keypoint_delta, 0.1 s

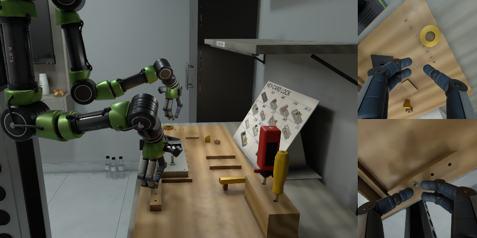R -74 422 793, -4 99 -10, -38 -11 -92, 11, tips 0 -15 129, 12 14 131, -12 13 131. L -25 369 1374, 0 100 1, 61 0 79, 21, tips 0 20 145, 12 -19 146, -12 -19 146. Base. Camera 465, 0 27 96, 100 0 0

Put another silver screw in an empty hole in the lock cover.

R500500500501500504498499496t500498500i500502500m500502500 L500500500497500497502500504t500500500i500500500m500500500 B500500500
